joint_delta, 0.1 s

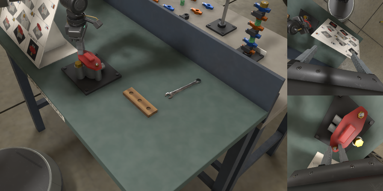R joints 87 38 -113 115 -68 -13 47, 436 -261 91, 0 0 -100, -89 -47 0, 21. L joints 148 -7 -130 98 -33 51 -159, 457 -8 447, 0 0 -100, 0 100 0, 110. Torso joints 853. Base. Camera -260 -934 803, 61 34 -72, 50 -86 2

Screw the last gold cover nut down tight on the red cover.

R501501500500500501499479 B500500500
